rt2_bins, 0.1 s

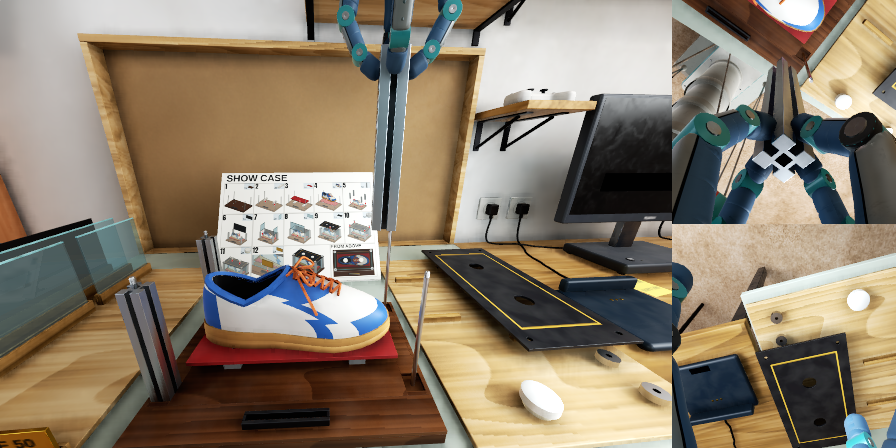R 363 -334 311, 1 0 -100, 69 73 1, 126, tips 0 -71 123, 96 0 108, 0 71 123, -96 0 109. L 404 15 391, 0 0 -100, 100 9 0, 17, tips 0 15 123, 15 0 122, 0 -15 122, -15 0 122. Base. Head 12 17. Camera 168 19 315, 94 19 -30, 20 -98 0

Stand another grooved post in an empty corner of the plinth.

0 128 128 128 128 128 128 0 128 128 128 128 128 128 128 128 128 128 128 128 130 117 120 127 126 136 252 128 128 128 128 128 128 128 128 128 128 128 128 128 128 128 128 128
